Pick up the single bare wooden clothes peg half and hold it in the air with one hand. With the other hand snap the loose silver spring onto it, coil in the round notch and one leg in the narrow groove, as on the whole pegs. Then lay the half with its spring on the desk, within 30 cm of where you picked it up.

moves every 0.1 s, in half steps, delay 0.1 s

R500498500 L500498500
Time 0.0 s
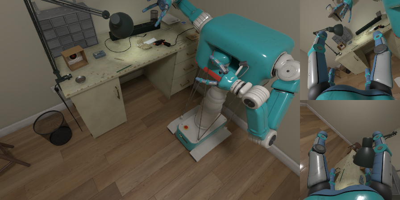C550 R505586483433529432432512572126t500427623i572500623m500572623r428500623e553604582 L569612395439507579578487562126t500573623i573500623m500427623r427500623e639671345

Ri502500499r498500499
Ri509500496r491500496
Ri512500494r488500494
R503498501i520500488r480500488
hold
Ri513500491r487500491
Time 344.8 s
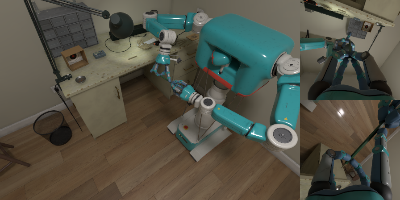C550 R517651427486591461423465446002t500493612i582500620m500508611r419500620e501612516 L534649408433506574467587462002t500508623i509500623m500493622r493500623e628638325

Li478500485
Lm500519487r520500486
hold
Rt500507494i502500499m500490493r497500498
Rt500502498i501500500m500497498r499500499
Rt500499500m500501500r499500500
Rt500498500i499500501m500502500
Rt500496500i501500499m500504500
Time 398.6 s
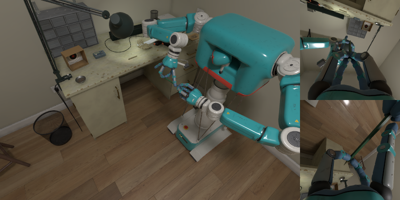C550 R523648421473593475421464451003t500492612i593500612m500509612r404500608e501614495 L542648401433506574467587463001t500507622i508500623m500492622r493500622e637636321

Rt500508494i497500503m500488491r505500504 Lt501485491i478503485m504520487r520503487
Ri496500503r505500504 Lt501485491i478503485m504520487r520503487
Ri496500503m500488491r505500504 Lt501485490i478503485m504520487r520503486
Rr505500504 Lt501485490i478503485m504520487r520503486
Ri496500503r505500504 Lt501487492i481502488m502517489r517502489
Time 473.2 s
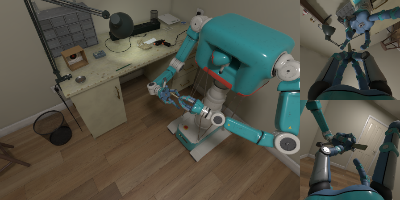C550 R537668403558459430436530430033t500474623i596500609m500520624r404500609e551684497 L544661396416494553509597524003t500508622i505500622m500491623r495500623e653663334

R493448515494484485500t500503498i499500500m500491497r501500501 L494448519506496493500t499476482i471497475m499537463r531497473
R493448515496484482500t500503500i500500499m500498500r499500500 L494446519507496495500t499476482i471497475m499537463r531497473
R491446516496484482500t500503499m500497499 L494446519505496496500t499476482i471497475m499537463r531497473
R491446516494484483500t500507498i500500499m500494497r503500502 L492448518505496496500t499476482i471497475m499537463r531497473
R491448516494484483500t500502500i503500497m500502500r501500500 L492448518507496495500t499476482i471497475m499537463r531497473
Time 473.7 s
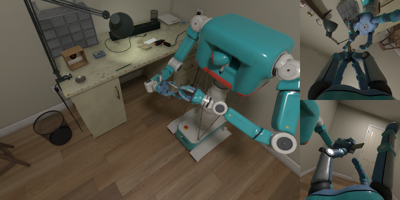C550 R534654407561447441453535419020t500482622i593500612m500515622r405500610e548683495 L542647401413496550512595529003t500508622i505500622m500491623r495500623e647662334

R493448515494484483500i502500498m500503501r498500498 L494448519507496495500t499476482i471497475m499537463r531497473
R493448515494484483500i502500498r497500497 L494448519505496496500t499476482i471497475m499537463r531497473
R493450515494484485500t500500501 L494450519505496496500t499476482i471497475m499537463r531497473e465490502
R493454515496486484500i502500498r497500497 L494454517505496496500t499476482i471497475m499537463r531497473
R494456513497488486500 L495458515505498496500t499476482i471497475m499537463r531497473
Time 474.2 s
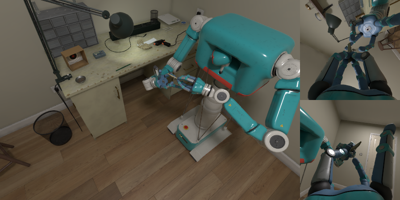C550 R532640412560435453471537412022t500482623i590500613m500517623r408500612e546681493 L540634406411497546515592535003t500508622i505500622m500491623r495500623e638660335

R495462510496490489500r495500495 L496462512505498496500t499476482i471497475m499537463r531497473
R497468510496492489500i504500497e510502486 L498466511504498499500t499476482i471497475m499537463r531497473
R497474510497494491500r497500497e514502486 L498472511504498499500t499476482i471497475m499537463r531497473
R498478507497494492500r497500497 L499478509i471497475m499537463r531497473
R500482504498496494500i503500497 L498484507502498499500i471497475m499537463r531497473
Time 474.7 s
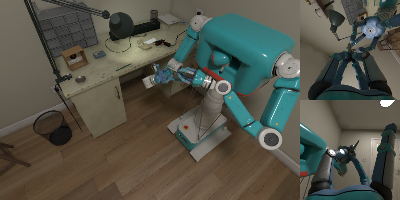C550 R531632414556428460482536409022t500482623i593500612m500517623r407500612e548681490 L539627408410498544517591538003t500508622i505500622m500491623r495500623e631659337

R499488503500498496500i503500497e506502493 L499488503i471497475m499537463r531497473
R499492503i503500497e508502493 L501492502i471497475m499537463r531497473
R501494502i502500498 L501494502i471497475m499537463r531497473
Li471497475m499537463r531497473
L501498502i471497475m499537463r531497473
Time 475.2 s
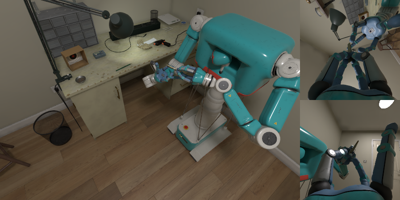C550 R530631415555427461484537408022t500482623i592500612m500517623r408500612e549681489 L539625409410498544517591539003t500508622i505500622m500491623r495500623e630659337

Ri502500498 Li471497475m499537463r531497473
Ri502500498 Li471497475m499537463r531497473
Ri502500498 Li471497475m499537463r531497473
Li471497475m499537463r531497473
Li471497475m499537463r531497473
Ri504500497 Li471497475m499537463r531497473
L503498501i471497475m499537463r531497473
Li471497475m499537463r531497473
Ri503500497 Li471497475m499537463r531497473
Ri503500497 Li471497475m499537463r531497473
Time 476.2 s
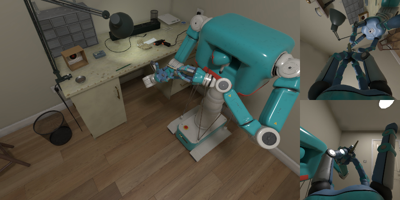C550 R530631415555427461483537408022t500482623i593500612m500517623r408500612e549682489 L539625409410498544517591539003t500508622i505500622m500491623r495500623e630659337

Ri503500497 Li471497475m499537463r531497473
R504496499497498499500i502500498 Li471497475m499537463r531497473
R506494498497494499500 Li471497475m499537463r531497473
R509490495497492499500 Li471497475m499537463r531497473
R510488492499492496500i502500498 Li471497475m499537463r531497473
R508488493499492496500i502500498 Li471497475m499537463r531497473
R507490495497494499500i502500498 Li471497475m499537463r531497473
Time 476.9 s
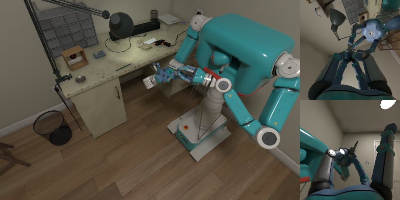C550 R532629413556425465489536407022t500482623i592500613m500517623r408500612e549681487 L539625409410498544517591539003t500508622i505500622m500491623r495500623e630659337

Li471497475m499537463r531497473
R502496499 Li471497475m499537463r531497473
Li471497475m499537463r531497473
Li471497475m499537463r531497473
Li471497475m499537463r531497473
Li471497475m499537463r531497473
Li471497475m499537463r531497473
Li471497475m499537463r531497473
Li471497475m499537463r531497473
Li471497475m499537463r531497473
Li471497475m499537463r531497474
R503498501 Li471497475m499537463r531497474
Li471497475m499537463r531497473
Li471497475m499537463r531497473
R501498502 Li471497475m499537463r531497473
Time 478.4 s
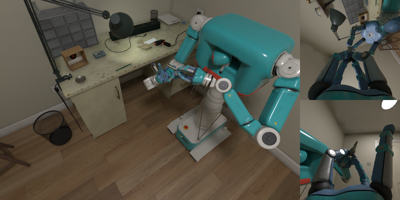C550 R532628413556424467492535407022t500482623i590500614m500517623r408500612e549680485 L539625409410498544517591539003t500508622i505500622m500491623r495500623e630659337

Li471497475m499537463r531497473
Rt500505500i506500495m500496500 Li471497475m499537463r531497473
Li471497475m499537463r531497473
Rt500506500i506500495m500495500 Li471497475m499537463r531497473
Rt500506500m500495500 Li471497475m499537463r531497473
Rt500505500m500495500 Li471497475m499537463r531497473
Rt500506500m500495500 Li471497475m499537463r531497473
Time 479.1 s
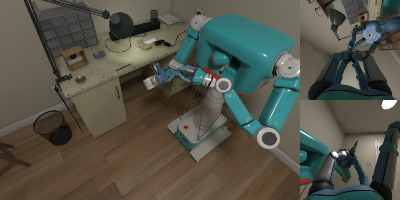C550 R532628413556424467491535407008t500490624i596500609m500512623r408500612e549680485 L539625409410498544517591539003t500508622i505500622m500491623r495500623e630659337

Rt500506500m500495500 Li471497475m499537463r531497473
Rt500505500m500495500 Li471497475m499537463r531497473
Rt500502498m500496498 Li471497475m499537463r531497473
Rt500505496i498500502m500490494r498500498 Li471497475m499537463r531497473
Rt500507494i495500505m500488492r501500501 Li471497475m499537463r531497473
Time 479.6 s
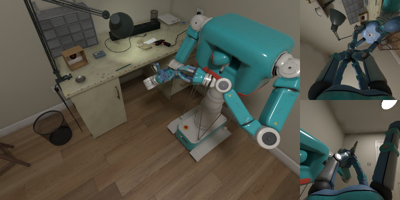C550 R532628413556424467491535407002t500493624i596500609m500509624r408500612e549680485 L539625409410498544517591539003t500508622i505500622m500491623r495500623e630659337

Ri493500506m500490494r504500503 Li471497475m499537463r531497473
Rt500508496i494500505r505500503 Li471497475m499537463r531497473
Rt500507497i495500504m500492496r504500503 Li471497475m499537463r531497473
Rt500505498m500495498r504500502 Li471497475m499537463r531497473
Rt500504498i499500501r503500502 Li471497475m499537463r531497473
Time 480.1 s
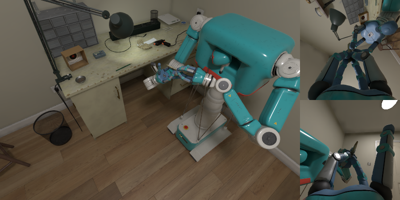C550 R532628413556424467492535407001t500494623i588500615m500508623r413500616e549680485 L539625409410498544517591539003t500508622i505500622m500491623r495500623e630659337

Ri501500499r501500500 Li471497475m499537463r531497473
R501496502503504501500r501500500 Li471497475m499537462r531497473
R501496502503508503500i502500498r499500499 Li471497475m499537462r531497473
R501498504501510504500 Li471497475m499537463r531497473
R501496502501508504500 Li471497475m499537463r531497473
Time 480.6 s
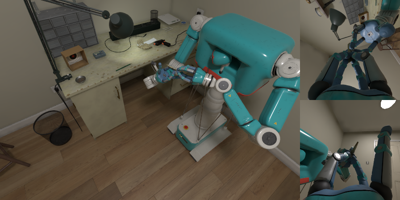C550 R532628413556426464487536407001t500494623i587500616m500509623r415500617e549681486 L539625409410498544517591539003t500508622i505500622m500491623r495500623e630659337

Li471497475m499537463r531497473
Li471497475m499537463r531497473
R503498501 Li471497475m499537463r531497473
Rm500499499 Li471497475m499537463r531497473
Rm500498499 Li471497475m499537463r531497473
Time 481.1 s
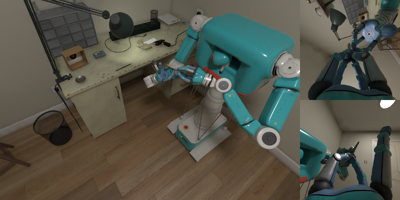C550 R532628413556427462485536408000t500497622i586500617m500505622r415500616e549681487 L539625409410498544517591539003t500508622i505500622m500491623r495500623e630659337

Li471497475m499537463r531497473
Li471497475m499537463r531497473
Li471497475m499537463r531497473
Li471497475m499537463r531497473
Li471497475m499537463r531497473
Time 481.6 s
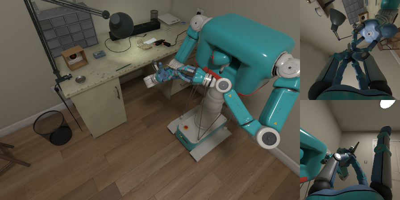C550 R532628413556427462485536408000t500497622i586500617m500505622r415500616e549681487 L539625409410498544517591539003t500508622i505500622m500491623r495500623e630659337

Rt500499500i504500497m500499500r497500498 Li471497475m499537463r531497473
Rt500498501m500501501r494500496 Li471497475m499537463r531497473
Rt500496501i505500496m500503501 Li471497475m499537463r531497473
Rt500495501m500505501 Li471497475m499537463r531497473
Rt500495500m500506500r499500499 Li471497475m499537463r531497473
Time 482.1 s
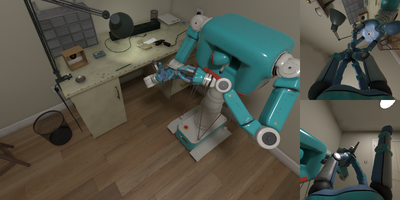C550 R532628413556427462485536408000t500493623i588500615m500507622r409500613e549681487 L539625409410498544517591539003t500508622i505500622m500491623r495500623e630659337

Rt500496500i504500497 Li471497475m499537463r531497473
Rt500497500m500503500r497500498 Li471497475m499537463r531497473
Rm500502501r496500497 Li471497475m499537463r531497473
Ri504500497r496500497 Li471497475m499537463r531497473
Ri504500497r498500498 Li471497475m499537463r531497473
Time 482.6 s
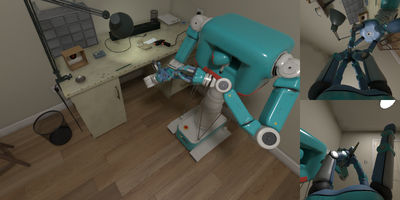C550 R532628413556427462485536408009t500489623i592500613m500511623r406500611e549681487 L539625409410498544517591539003t500508622i505500622m500491623r495500623e630659337

Rr497500497 Li471497475m499537463r531497473
Ri504500497 Li471497475m499537463r531497473
Rt500499501 Li471497475m499537463r531497473
R502496499502500499500 Li471497475m499537463r531497473
R502494499 Li471497475m499537463r531497473
R502494499 Li471497475m499537463r531497473
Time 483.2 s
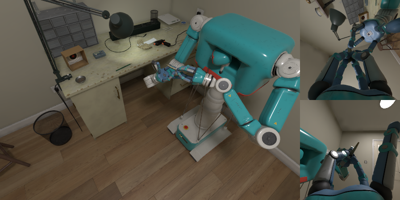C550 R532628413556427461485537408010t500488623i595500610m500512623r406500611e549681488 L539625409410498544517591539003t500508622i505500622m500491623r495500623e630659337

R502494499502500499500i502500498 Li471497475m499537463r531497473
Li471497475m499537463r531497473
Li471497475m499537463r531497473
Li471497475m499537463r531497473
Li471497475m499537463r531497473
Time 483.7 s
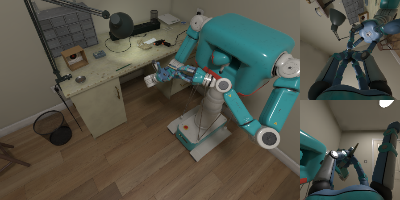C550 R533628412555427460485538409010t500488624i595500610m500512623r406500611e549681488 L539625409410498544517591539003t500508622i505500622m500491623r495500623e630659337

Li471497475m499537463r531497473
Li471497475m499537463r531497473
Li471497475m499537463r531497473
Li471497475m499537463r531497473
Rt500499500m500501500 Li471497475m499537463r531497473
R502498499499496498500 Li471497475m499537463r531497473
R504500499501490497500 Li471497475m499537463r531497473
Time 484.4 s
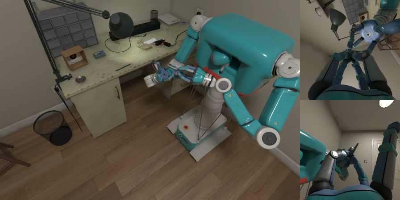C550 R532628412555427461485538409011t500488624i595500610m500512623r406500611e549681487 L539625409410498544517591539003t500508622i505500622m500491623r495500623e630659337

R505500496503484497500m500501500 Li471497475m499537463r531497473
R505500496500480496500 Li471497475m499537463r531497473
R505498496497476491500e505492466 Li471497475m499537463r531497473
R508498497494474489500 Li471497475m499537463r531497473
R508498497495480493500 Li471497475m499537463r531497473
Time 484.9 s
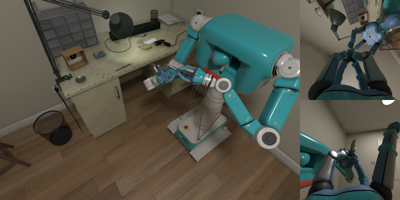C550 R533628411557423472505537407013t500487624i595500610m500513623r406500611e549679481 L539625409410498544517591539003t500508622i505500622m500491623r495500623e630659337

R503498501499488496500 Li471497475m499537463r531497473
R503496501 Li471497475m499537463r531497473
Li471497475m499537463r531497473
Li471497475m499537463r531497473
Li471497475m499537463r531497473
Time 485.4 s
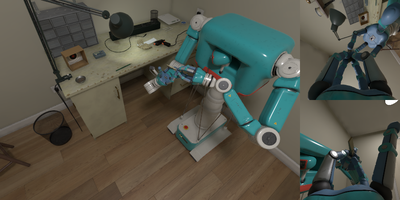C550 R534628411557421477513536408013t500487624i595500610m500513623r406500611e549679480 L539625409410498544517591539003t500508622i505500622m500491623r495500623e630659337

R501498502 Li471497475m499537463r531497473
Li471497475m499537463r531497473
Li471497475m499537463r531497473
Li471497475m499537463r531497473
R500498500500502500500 Li471497475m499537463r531497473
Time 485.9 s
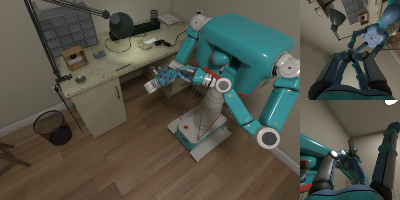C550 R534628411557421477513536408013t500487624i595500610m500513623r406500611e549679480 L539625409410498544517591539003t500508622i505500622m500491623r495500623e630659337

R503498501501510504500 Li471497475m499537463r531497473
R503498503501518508500 Li471497475m499537463r531497473
R503498503502522510500 Li471497475m499537463r531497473
R503498501503520509500 Li471497475m499537463r531497473
R503496501502512506500 Li471497475m499537463r531497473
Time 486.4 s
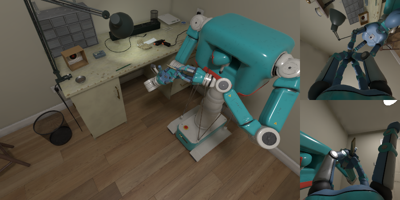C550 R534628411558424470500537407013t500487624i595500610m500513623r406500611e550680483 L539625409410498544517591539003t500508622i505500622m500491623r495500623e630659337

Li471497475m499537463r531497473
Li471497475m499537463r531497473
Li471497475m499537463r531497473
Li471497475m499537463r531497473
Li471497475m499537463r531497473
Li471497475m499537463r531497473
Li471497475m499537463r531497473
Rt500505500m500496500r498500498 Li471497475m499537463r531497473
Rt500506500m500495500 Li471497475m499537463r531497473
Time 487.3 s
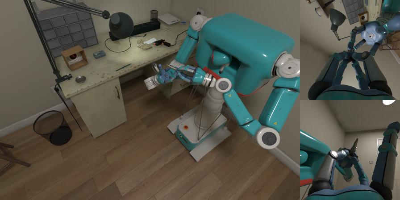C550 R534628411558426466494538408012t500488624i595500610m500513623r406500611e550681484 L539625409410498544517591539003t500508622i505500622m500491623r495500623e630659337

Rt500506500m500495500 Li471497475m499537463r531497473
Rt500503498i501500499m500497498 Li471497475m499537463r531497473
Rt500505496i499500500m500492495r499500499 Li471497475m499537463r531497473
Ri497500502r501500501 Li471497475m499537463r531497473
Rt500507497i497500503m500491496r503500502 Li471497475m499537463r531497473
